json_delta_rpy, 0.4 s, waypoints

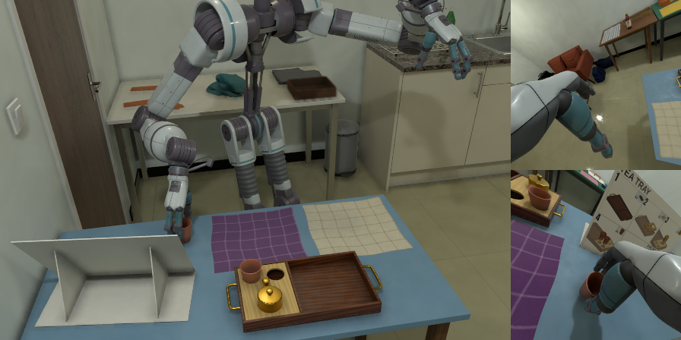R 325 -593 65, -1 0 -100, 64 -77 0, 70, tips 22 13 153, 30 104 155, 5 101 154. L 688 190 507, 0 0 -100, -100 0 0, 119, tips 22 14 152, 30 -130 154, 6 -130 154. Base. Camera 1432 -1080 944, -70 51 -50, 60 80 -4

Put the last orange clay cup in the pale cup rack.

{"right": {"grip": 0.48, "thumb": {"thumb_x": 0.0, "thumb_y": 6.1, "thumb_z": 0.0}, "index": {"index_x": 0.0, "index_y": -7.5, "index_z": 0.0}, "middle": {"middle_x": 0.0, "middle_y": -8.1, "middle_z": 0.0}}, "left": {"position": {"x": 0.1, "y": 0.0, "z": -0.3}}}
